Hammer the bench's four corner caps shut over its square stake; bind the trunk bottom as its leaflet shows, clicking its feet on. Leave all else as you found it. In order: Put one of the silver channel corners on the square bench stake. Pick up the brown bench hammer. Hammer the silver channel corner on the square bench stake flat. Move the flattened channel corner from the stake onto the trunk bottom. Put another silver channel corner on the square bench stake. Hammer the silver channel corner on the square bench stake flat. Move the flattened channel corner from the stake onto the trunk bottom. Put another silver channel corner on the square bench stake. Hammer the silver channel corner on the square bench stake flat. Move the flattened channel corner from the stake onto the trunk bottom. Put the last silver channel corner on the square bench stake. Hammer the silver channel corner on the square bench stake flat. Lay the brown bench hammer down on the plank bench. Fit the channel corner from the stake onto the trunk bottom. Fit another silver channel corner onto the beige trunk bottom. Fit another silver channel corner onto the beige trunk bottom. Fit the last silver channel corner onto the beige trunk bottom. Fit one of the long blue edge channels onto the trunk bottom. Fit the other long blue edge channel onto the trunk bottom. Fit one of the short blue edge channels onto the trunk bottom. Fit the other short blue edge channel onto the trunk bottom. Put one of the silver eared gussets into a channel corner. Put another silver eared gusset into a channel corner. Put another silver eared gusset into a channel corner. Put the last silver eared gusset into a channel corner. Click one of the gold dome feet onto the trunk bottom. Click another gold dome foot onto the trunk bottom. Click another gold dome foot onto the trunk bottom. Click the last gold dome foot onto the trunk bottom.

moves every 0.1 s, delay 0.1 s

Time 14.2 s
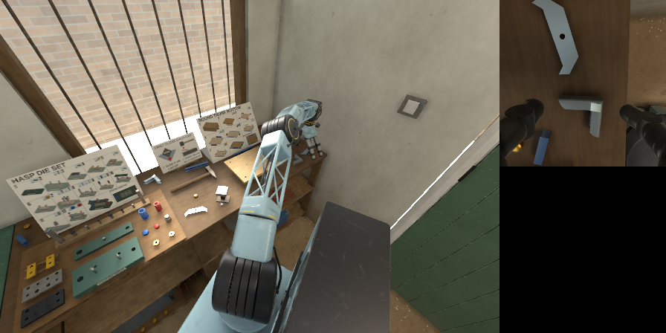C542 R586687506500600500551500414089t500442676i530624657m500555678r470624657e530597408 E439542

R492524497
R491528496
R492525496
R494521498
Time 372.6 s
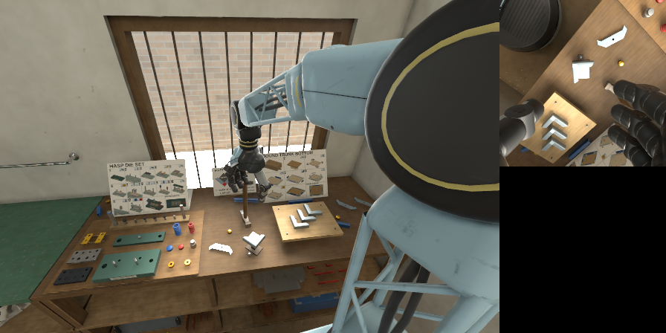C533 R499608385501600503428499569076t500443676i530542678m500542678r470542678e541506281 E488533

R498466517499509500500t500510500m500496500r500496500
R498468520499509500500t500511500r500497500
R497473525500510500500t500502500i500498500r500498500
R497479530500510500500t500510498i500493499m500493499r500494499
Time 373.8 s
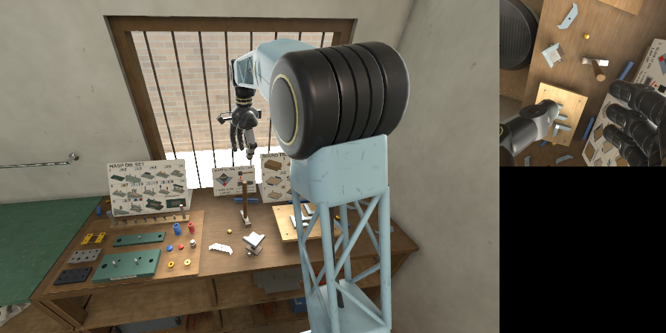C533 R494589424500600500462500592055t500460676i530538678m500538678r470538678e523515312 E488533

R497510527500505500500
R499515516
R500511505501501501500
R500504501
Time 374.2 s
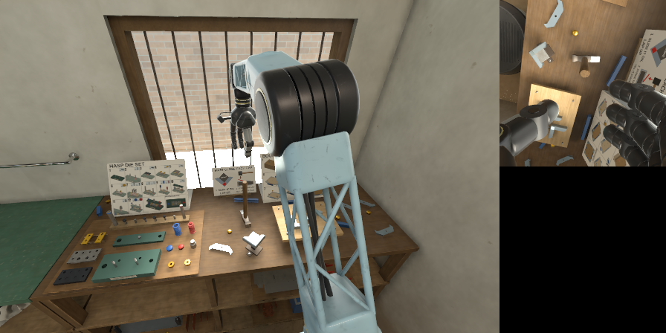C533 R494594432501600499466501594055t500460676i530538678m500538678r470538678e520519320 E488533

hold
hold
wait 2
R501501500
R500506500e498507500
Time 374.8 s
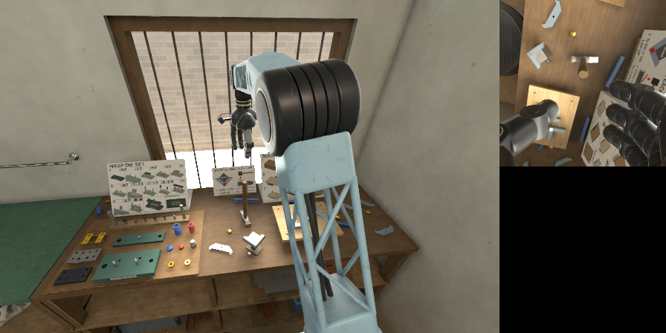C533 R493594432500600500466500594055t500460676i530538678m500538678r470538678e520519319 E488533

R500513500e498515500
R500521500e499521500
R500526500e500522501
R501527500e500522501
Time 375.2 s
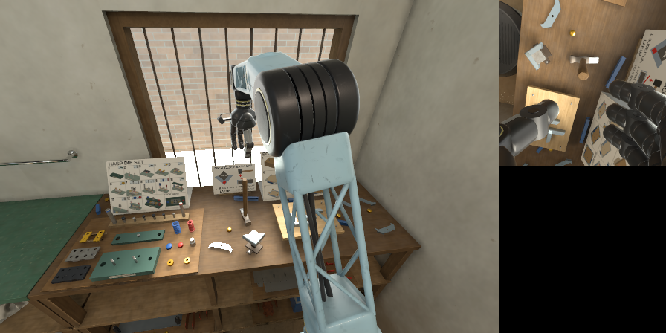C533 R494594432500600500466500594055t500460676i530538678m500538678r470538678e519519319 E488533

R500524500e500522501
R500521500e500522500
R500520500e500522500
R500521500e500522500
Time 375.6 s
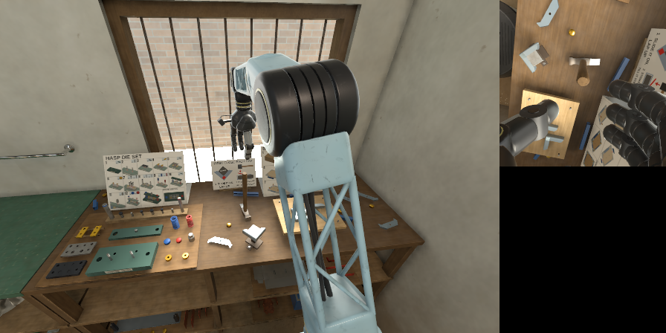C533 R493596432500600500466500594055t500460676i530538678m500538678r470538678e519520319 E488533

R500522500e500522500
R500522500e500522500
R500522500e500522500
R500521500e500522500
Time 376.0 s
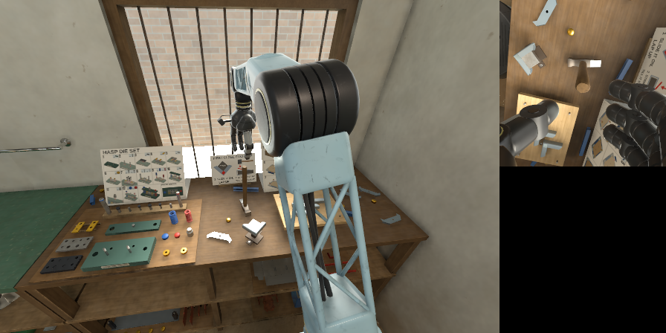C533 R493596432500600500466500594055t500460676i530538678m500538678r470538678e519520319 E488533

R501521500e500522500
R500517500e500522500
R500511500e500518500
R500504500
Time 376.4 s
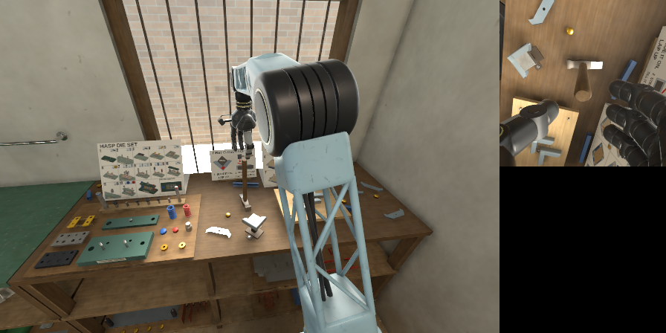C533 R493594432500600500466500594055t500460676i530538678m500538678r470538678e519520319 E488533

hold
hold
hold
hold
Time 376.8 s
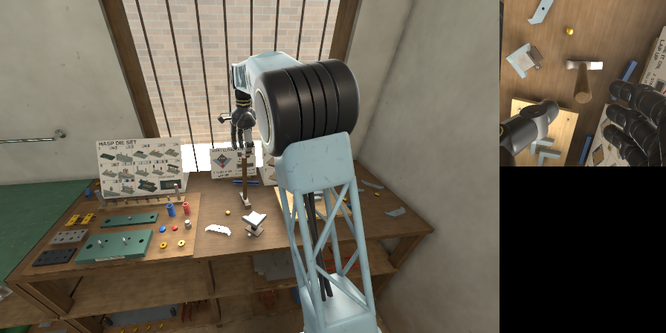C533 R494594432500600500466500594055t500460676i530538678m500538678r470538678e519519319 E488533

hold
Re504500501
hold
Re508499502
hold
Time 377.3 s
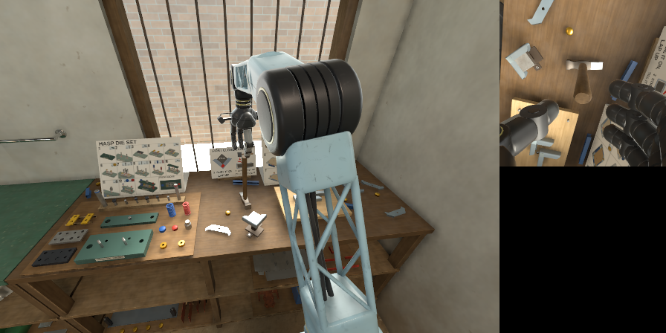C533 R494594432500600500466500594055t500460676i530538678m500538678r470538678e520519320 E488533

R500501499501500498500e507498499
R499502498505502495500
R499503498510503490500
R498504497514504485500
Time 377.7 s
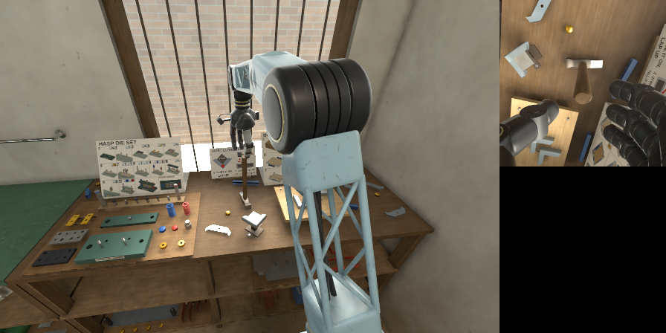C533 R494594432504600505468497595055t500460676i530538678m500538678r470538678e522517316 E488533

R496508497515504483500t500502500i500498500m500498500r500498500
R497515498513504486500t500503500
R499522499508502491500t500501500i500499500m500499500r500499500
R500530500504501496500t500502500i500499500m500499500r500499500
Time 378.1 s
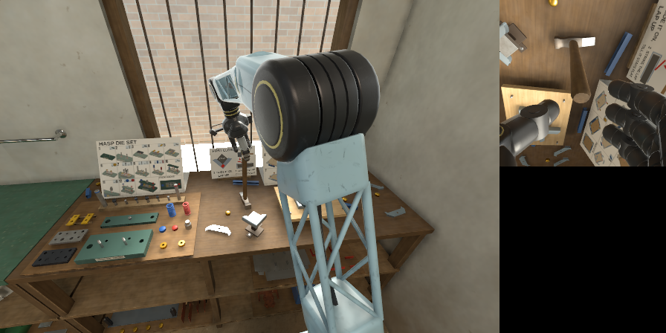C533 R493599431524595522472485595052t500461676i530537678m500537678r470536678e518516310 E488533

R500534500t500508498i500496499m500496499r500495499
R500536499t500501500i500499500m500499500r500499500
R500534499
R500529499
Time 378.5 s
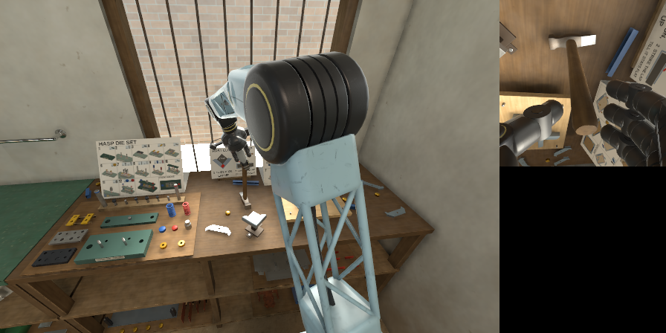C533 R493613431526594523472484595047t500465675i530535678m500535678r470534678e516517312 E488533

R500521500
R500510500
hold
hold
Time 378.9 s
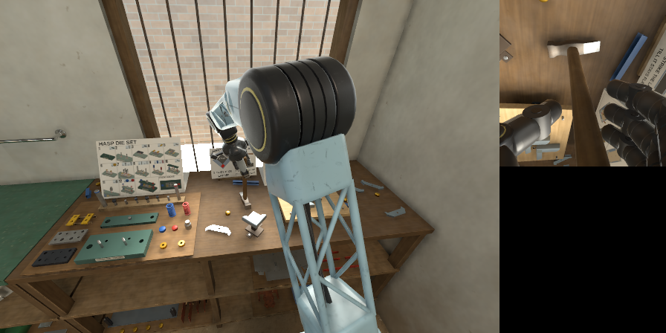C533 R493620431526594523472484595049t500463676i530535678m500535678r470535678e515518313 E488533

R500500500
hold
hold
R501505500
R502512501
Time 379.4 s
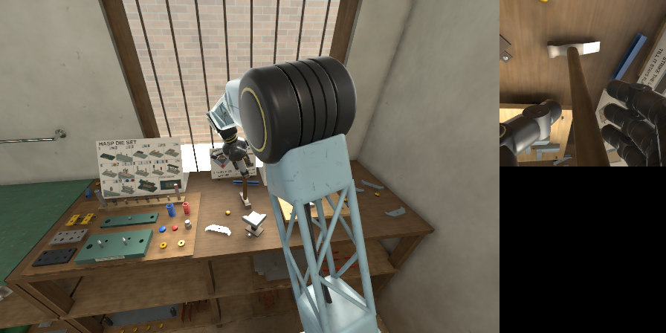C533 R493620431526594524472484595049t500463676i530535678m500535678r470535678e515518313 E488533

R503516501499500501500
R503517501
R502511500
R500505500
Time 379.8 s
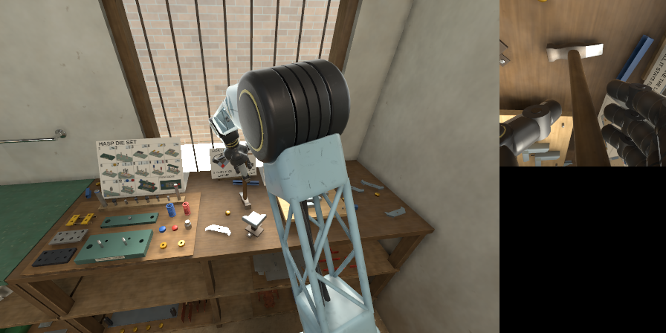C533 R494627432525594523472485595049t500463676i530535678m500535678r470535678e514519316 E488533

hold
Rt500501500r500499500
Rt500504500i500496500m500496500r500496500
Rt500505500i500495500m500495500r500495500
Rr500495500
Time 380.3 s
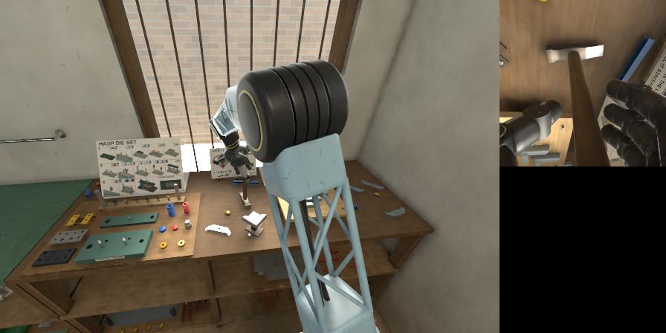C533 R494627432525594523472485595046t500465676i530534678m500534678r470533678e514519316 E488533

Rt500505500i500495500m500495500r500495500
Rt500505500i500495500m500495500r500495500
Ri500495500r500495500
Rt500504500i500495500m500495500r500495500
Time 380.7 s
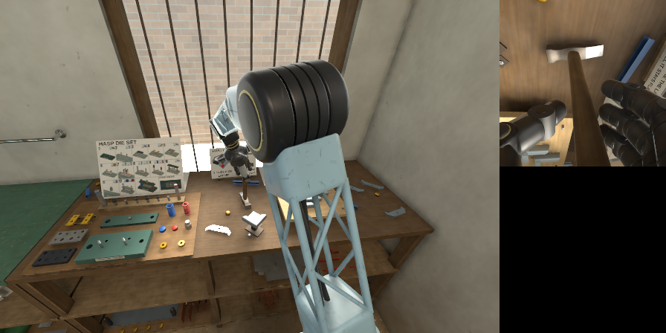C533 R494627432525594523472485595034t500470676i530528678m500528678r470527678e514519316 E488533

Rt500504500i500495500m500496500r500495500
Rt500504500i500495500m500496500r500495500
Rt500504500i500495500m500496500r500495500
Rt500504500i500495500m500496500r500495500
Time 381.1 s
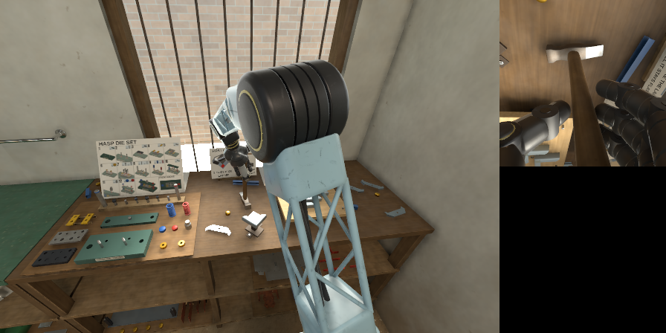C533 R494627432525594523472485595026t500474676i530522678m500523678r470522678e514519316 E488533

Rt500504500i500495500m500495500r500495500
Rt500499500i500495500m500501500r500495500
Rt500499500i500495500m500501500r500495500
Ri500495500r500495500
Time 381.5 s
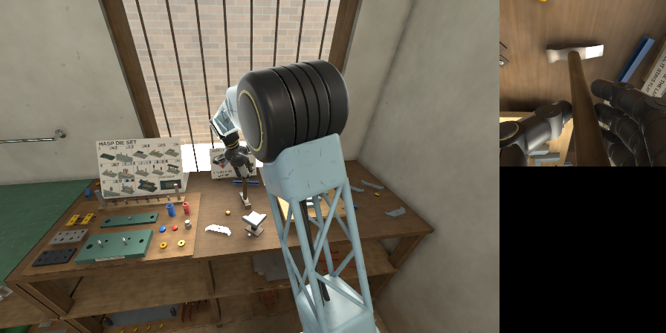C533 R494627432525594523472485595022t500476676i530517678m500521678r470516678e514519316 E488533

Ri500495500r500495500
Ri500495500r500494500
Ri500495500
Rt500502499i500499499m500498499r500499499
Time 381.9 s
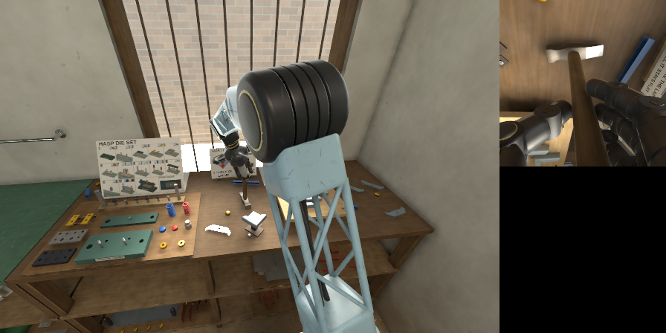C533 R494627432525594523472485595024t500476676i530511678m500522678r470510678e514519316 E488533

Rt500513496i500495498m500492498r500495497
Rt500522491i500491495m500487496r500490495
Rt500518493i500492497m500489497r500492497
Rt500512496r500496499
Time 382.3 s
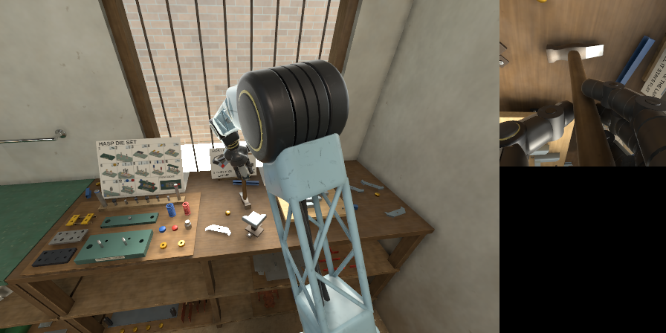C533 R494627432525594523472485595014t500482674i530508677m500519678r470502675e514519316 E488533

Rt500512495i500491496m500489496r500498499
Rr500499500
Rt500513495i500490496m500488496
Rr500499500
hold
Rt500515494i500489495m500487496r500498499
Rt500518492i500487494m500486495r500497498
Rt500520490i500485493m500484494r500496498
R500498500t500520491
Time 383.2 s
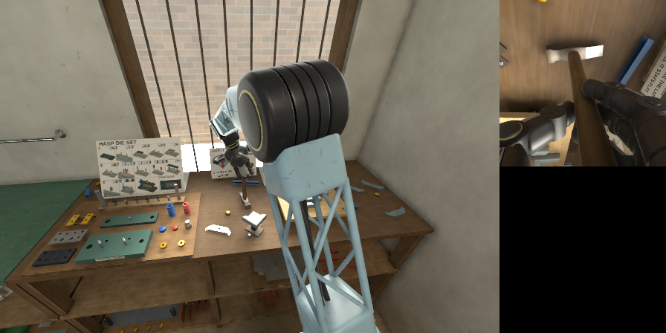C533 R494627432525594523472484595013t500483674i530508677m500519678r470497673e514519315 E488533

R500496500
R500493500m500483494
R500491500
R500491500
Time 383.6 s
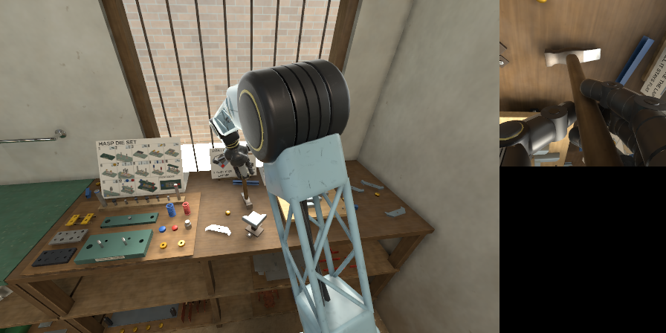C533 R494626432525594523472485595013t500484674i530506677m500520678r470494672e515519315 E488533

R500491499
R500492499
hold
hold
